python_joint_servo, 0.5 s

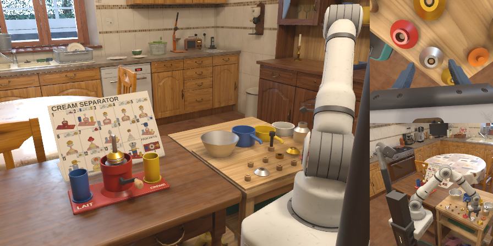R joints 62 38 103 0 40 -100, 314 -470 63, 0 1 -100, 62 -78 -1, 66. Torso joints 486. Base. Camera -256 676 582, 75 -57 -33, -61 -79 -3
arm.servo_j([1.075, 0.658, 1.803, 0.001, 0.691, -1.750])
arm.gripper.move(0.066)
torso.move(0.486)
base.move(0.000, 0.000, 0.000)

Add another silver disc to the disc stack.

arm.servo_j([1.076, 0.710, 1.817, 0.002, 0.616, -1.760])
